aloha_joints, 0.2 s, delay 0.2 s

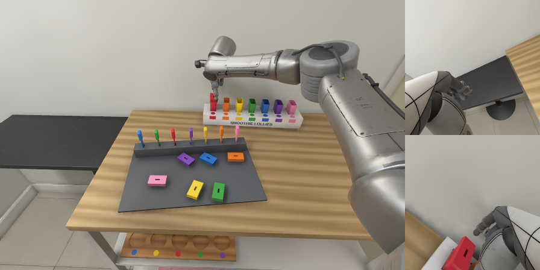R joints 89 49 -94 66 72 -55 64, 871 -324 948, -1 0 -100, 95 -31 -1, 60, tips 10 -1 133, 17 103 135, 7 47 79, -11 44 70. L joints 61 89 -31 129 82 -85 57, 561 354 1127, 0 0 -100, -100 0 0, 104, tips 9 10 133, 25 -112 135, 7 -113 135, -11 -113 131. Torso joints 639. Base. Head -18 39. Camera 138 -26 1349, 73 -24 -63, -31 -95 0
[1.062, 1.555, -0.540, 2.249, 1.428, -1.482, 0.993, 1.00, 0.009, 0.010, 0.133, 0.025, -0.112, 0.135, 0.007, -0.113, 0.135, -0.011, -0.113, 0.131, 1.554, 0.863, -1.648, 1.152, 1.257, -0.964, 1.116, 0.58, 0.010, -0.001, 0.133, 0.017, 0.103, 0.135, 0.007, 0.047, 0.079, -0.011, 0.044, 0.070, 0.639, 0.000, 0.000, 0.000, -0.319, 0.683]

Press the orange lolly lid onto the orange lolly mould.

[1.060, 1.555, -0.542, 2.250, 1.425, -1.480, 0.993, 1.00, 0.009, 0.010, 0.133, 0.025, -0.112, 0.135, 0.007, -0.113, 0.135, -0.011, -0.113, 0.131, 1.561, 1.098, -1.627, 1.543, 1.231, -0.886, 0.882, 0.59, 0.011, -0.002, 0.133, 0.017, 0.102, 0.135, 0.007, 0.047, 0.080, -0.011, 0.044, 0.072, 0.640, 0.000, 0.000, 0.000, -0.316, 0.684]
